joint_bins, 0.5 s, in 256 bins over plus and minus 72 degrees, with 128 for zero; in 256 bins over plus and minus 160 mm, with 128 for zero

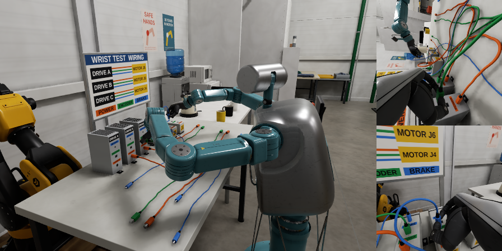R joints 120 44 -97 93 54 -55 115, 736 -190 143, 43 53 -73, 80 -60 3, 3, tips 18 34 107, 18 58 108, 7 45 63. L joints 103 50 -71 99 84 -54 -47, 665 180 129, 64 8 -76, -11 99 1, 4, tips 18 -33 106, 19 -59 108, 7 -45 63. Torso joints 140. Base. Camera 48 1043 530, 39 -87 -30, -91 -41 -2

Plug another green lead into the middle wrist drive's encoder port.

118 128 131 110 128 146 125 0 127 126 129 127 130 129 128 128 128 124 115 130 105 140 129 102 0 128 123 126 129 132 126 128 128 127 128 128 128 128
